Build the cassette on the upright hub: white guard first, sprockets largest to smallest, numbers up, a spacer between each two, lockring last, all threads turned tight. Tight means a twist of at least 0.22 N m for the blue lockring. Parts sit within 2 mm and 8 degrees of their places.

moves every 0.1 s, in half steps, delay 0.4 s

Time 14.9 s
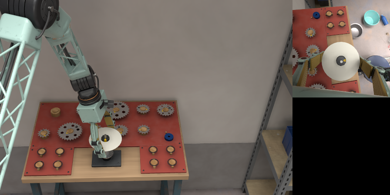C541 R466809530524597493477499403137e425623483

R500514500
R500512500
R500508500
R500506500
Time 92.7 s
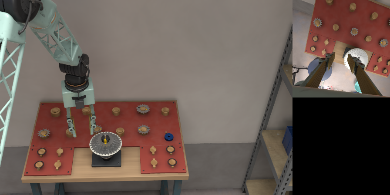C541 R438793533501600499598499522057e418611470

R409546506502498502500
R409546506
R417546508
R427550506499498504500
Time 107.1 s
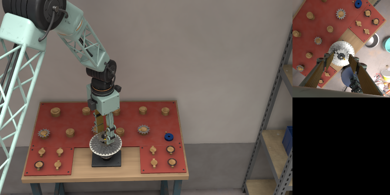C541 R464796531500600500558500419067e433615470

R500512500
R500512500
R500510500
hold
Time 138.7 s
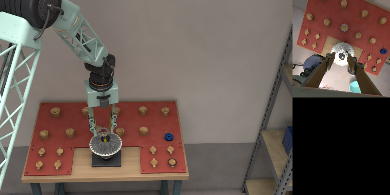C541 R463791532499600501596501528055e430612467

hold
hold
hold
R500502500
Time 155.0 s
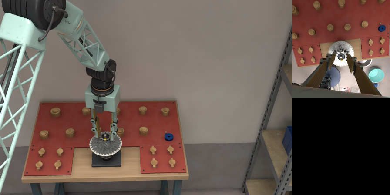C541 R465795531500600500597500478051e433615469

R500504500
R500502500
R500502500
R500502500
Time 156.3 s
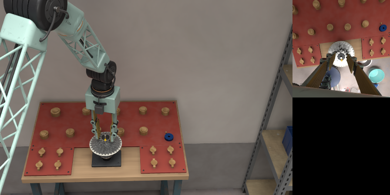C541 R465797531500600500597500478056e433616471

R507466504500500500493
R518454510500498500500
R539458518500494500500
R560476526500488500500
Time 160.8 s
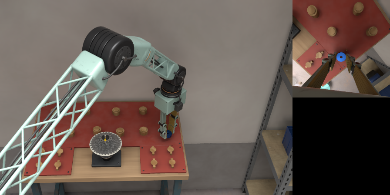C541 R532821562501600501572499569040e474662489

R422448464495430503500
R421448466495432503500
R419448465495432503500
R420450463495430503500
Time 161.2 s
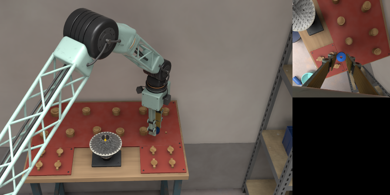C541 R516808554502600502538498592040e463644483

R420452463497430504500
R418456463497432504500
R416462462495436503500
R416474462495448503500
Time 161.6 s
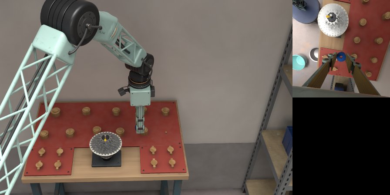C541 R499797547502600501487499599040e451629476

R422486464495462503500
R437504471497478504500
R451516480497490505500
R474522489
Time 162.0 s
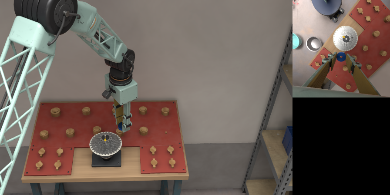C541 R480787538502600502439500579040e438616468

R491518496
R498512500
hold
hold
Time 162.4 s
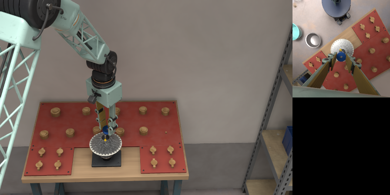C541 R466787532501600501425500566040e430611465

hold
R498502498
R499502496
R501504496
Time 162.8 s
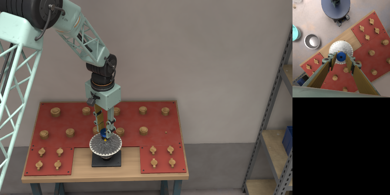C541 R465790531500600500425500566040e431613467

R500506498
R500510500
R500510502
R500512500
R500512500
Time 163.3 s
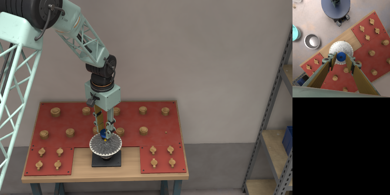C541 R464790531500600500425500566040e431612466

R500510500
R500508500
R500506500500500498500
R500504500502506498500
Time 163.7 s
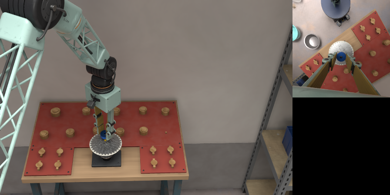C541 R464793531500600500425500566040e432614468

R500504500500534500500
R500504500500566502500
R500504500500580500500
R500504500500580500500
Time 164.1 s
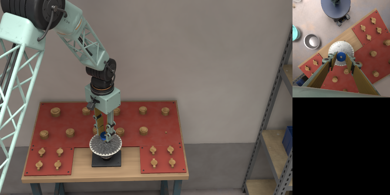C541 R464794531500600500425500566040e432614469

R500504502500580500500
R500504502500582500500
R498504502500582500500
R500504502500582500500
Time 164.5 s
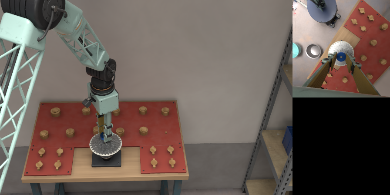C541 R464794531500600500458500591040e432614469

R500504502500582500500
R500504502500580500500
R500504502502580500500
R500504502502582500500
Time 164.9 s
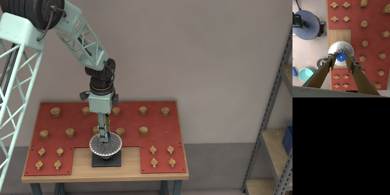C541 R464794531500600500519500598040e432615469

R500504502500582500500
R500504502500582500500
R500504502500582500500
R500504502502580500500
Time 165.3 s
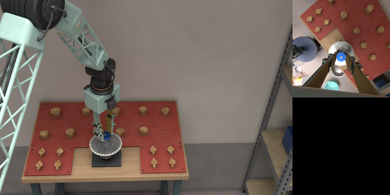C541 R464794531500600500572500569040e432615469

R500504502502580500500
R499504504500582500500
R499504504500582500500
R500504502500582500500
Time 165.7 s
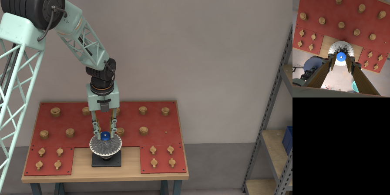C541 R464794531500600500599500513040e432615469

R500504502502580500500
R500504502502580500500
R500504502500582500500
R502504502500582500500
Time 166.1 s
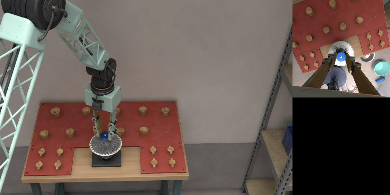C541 R465794531500600499588500453040e432615469

R502504502502582500500
R502504502502582500500
R502504502500580500500
R502504502500582500500
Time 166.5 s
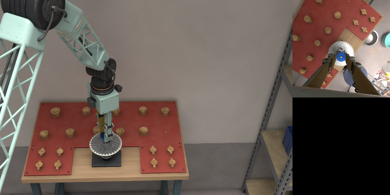C541 R465794531500600500544500410040e432615469

R502504502502582500500
R502504502502582500500
R502504502500582500500
R502504502500580500500
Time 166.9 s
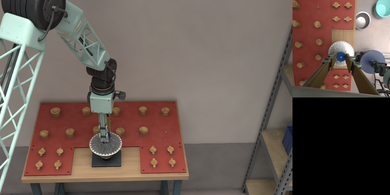C541 R465794531500600500484500401040e433615469

R502504502500580500500
R502504502500582500500
R500504502500582498500
R500504500500582498500
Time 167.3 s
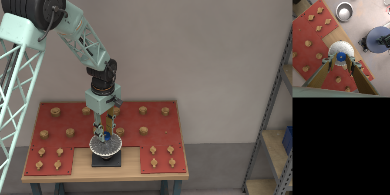C541 R465794531500600500429500429040e433615469

R500504500500582500500
R502502500500562500500
R502502500500530498500
hold
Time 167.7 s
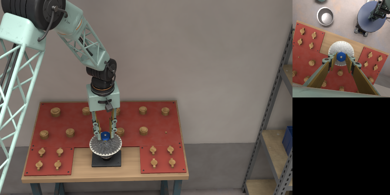C541 R465794531500600500401500484040e432615469

hold
R502504500500500500513
hold
hold
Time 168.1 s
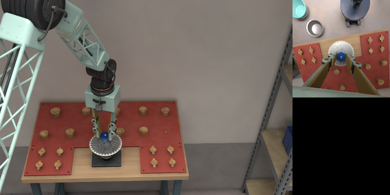C541 R464794531500600500404500527040e432615469

hold
R500500500500494500500
R498498500500466500500
R500500500500436500500
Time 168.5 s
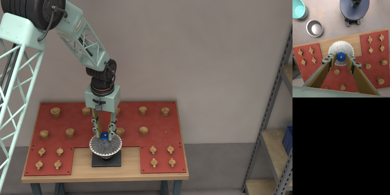C541 R465794531500600500404500528043e433615469

R500500500500422500500
R500500502500422500500
R500500502500422500500
R500500500500422500500
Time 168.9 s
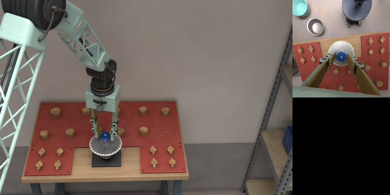C541 R465795531500600500401500517053e433615469

R500500500500422500500
R500500500500422500500
R500500500500422500500
R500500500500420500500
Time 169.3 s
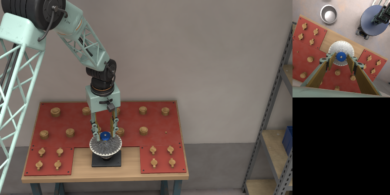C541 R465795531500600500409500458053e433615469

R500500500500420500500
R500500500500422500500
R500500500500422500500
R500498500500422500500
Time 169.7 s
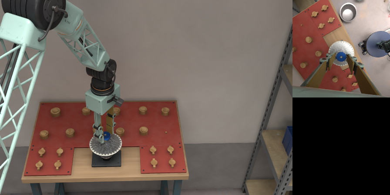C541 R465795531500600500450500413053e433615469

R500500502500422500500
R500500502500422500500
R500500500500422500500
R500500500500422500500
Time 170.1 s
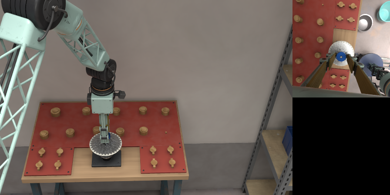C541 R464795531500600500509500400053e433615469

R500500500500420500500
R502500500500422500500
R500500500500422500500
R500500500500422500500
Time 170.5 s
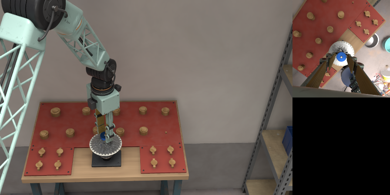C541 R464795531500600500564500424053e432615469

R500500500500422500500
R500500500500420500500
R500500500500420500500
R500500502500422500500
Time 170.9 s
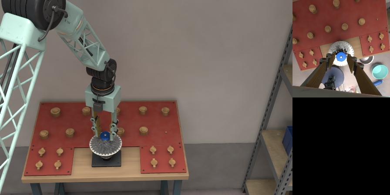C541 R465795531500600500597500475053e433615469

R500500502500422500500
R500500500500422500500
R500500500500422500500
R500500500500422500500
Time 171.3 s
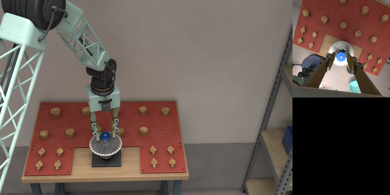C541 R465795531500600500594500535053e433615469

R500500500500432500477
R500500500500462500500
hold
hold
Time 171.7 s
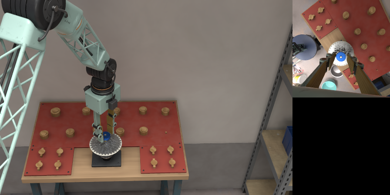C541 R465795531500600500557500582053e432615469

hold
R502500502
R502500502502512500500
R502500502502542500500
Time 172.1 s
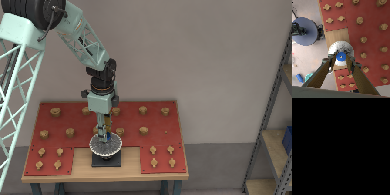C541 R464795531500600499527501596040e432615469

R502500502500570498500
R502500502500580498500
R502500502500580500500
R502502502500580502500
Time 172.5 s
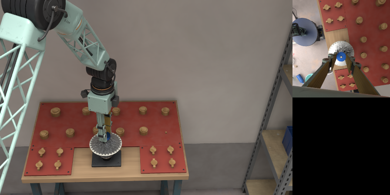C541 R464794531500600500530500595039e433615469

R502502502500580500500
R502502500500582500500
R502502500500582500500
R502502500500580500500
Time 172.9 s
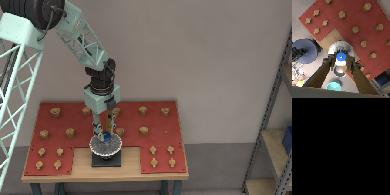C541 R464794531500600500576500565039e432615469

R502502500500580500500
R500502500500580500500
R500502502500580500500
R500502502500580500500
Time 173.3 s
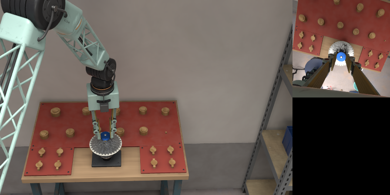C541 R464794531500600500600500509039e432615469

R500502500500580500500
R500502500500580500500
R500502502500580500500
R500502502500580500500
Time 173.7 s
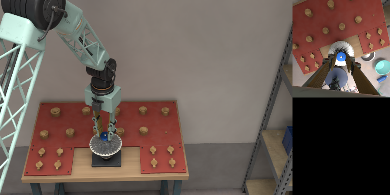C541 R465794531500600500587500450038e432615469

R500502502500578500500
R500502502500578500500
R500500502500580500500
R500500502500580500500
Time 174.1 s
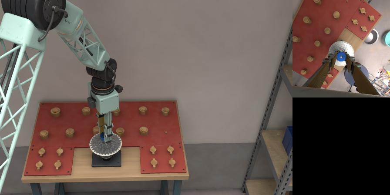C541 R465794531500600500542500409038e433615469

R499500504500580500500
R499500504500580500500
R499500504500580500500
R499500504500578500500
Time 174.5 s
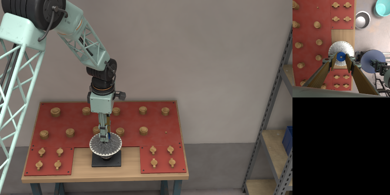C541 R465794531500600500482500402038e433615469

R499500504500578500500
R499500504500580500500
R499500504500580500500
R499500504500580500500
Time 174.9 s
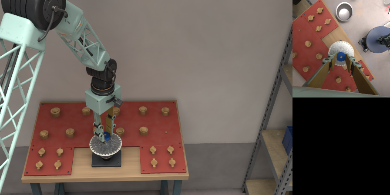C541 R465794531500600500429500430038e433615469

R501500504500580500500
R501500504500564500500
R501500504500532500500
hold
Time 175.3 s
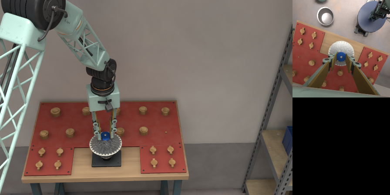C541 R465794531500600500401500483038e433615469

hold
R501500504500500498514
hold
hold
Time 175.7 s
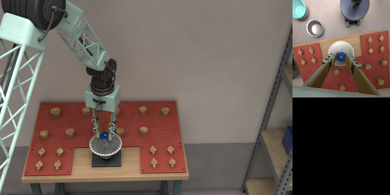C541 R464794531500600500404500528038e433615469

hold
R500500500500494500500
R500500500500468500500
R500500500500438500500
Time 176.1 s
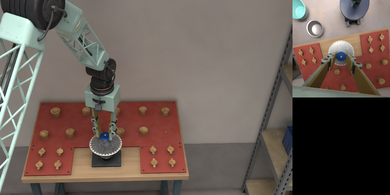C541 R465794531500600500404500528050e432615469

R500500500500424500500
R500500500500422500500
R500500500500422502500
R500500500500420502500
